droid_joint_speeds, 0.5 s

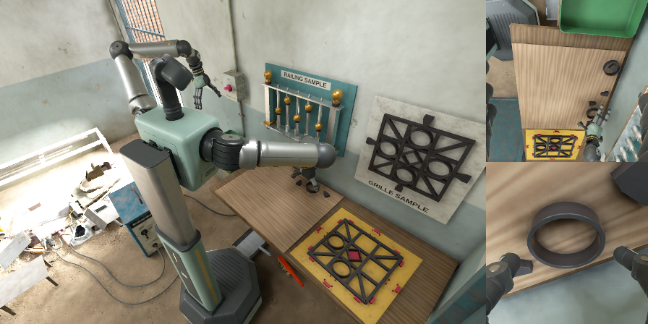R joints 72 48 -101 89 -61 -29 77, 569 -345 53, 24 -19 -95, 63 78 0, 83, tips 0 -51 145, 23 99 132, 0 50 147, -23 103 129. L joints -17 135 40 119 -63 45 -33, 444 245 488, 5 -18 -98, 98 -17 8, 126, tips 0 76 145, 23 -74 147, 0 -74 147, -23 -74 147. Torso joints 840. Base. Camera -403 -732 1058, 57 53 -63, 61 -78 -10

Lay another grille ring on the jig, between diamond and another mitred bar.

[-0.05, -0.02, -0.02, -0.06, 0.09, -0.01, -0.07, 0.33, 0.000, 0.000, 0.000, 0.000, 0.000, 0.000, 0.000, 0.000, 0.000, 0.000, 0.000, 0.000, 0.00, 0.00, 0.00, 0.00, 0.00, 0.00, 0.00, 0.00, 0.000, 0.000, 0.000, 0.000, 0.000, 0.000, 0.000, 0.000, 0.000, 0.000, 0.000, 0.000, 0.000, 0.000, 0.000, 0.000]
